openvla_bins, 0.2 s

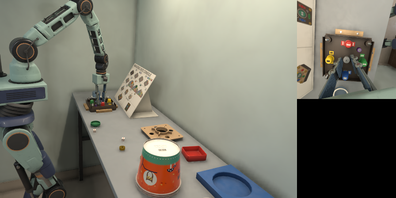R -317 10 1516, -8 95 31, -71 17 -69, 31. Base. Camera 543, 7 -95 -31

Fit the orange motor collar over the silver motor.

129 119 125 128 128 128 57 128 128 128
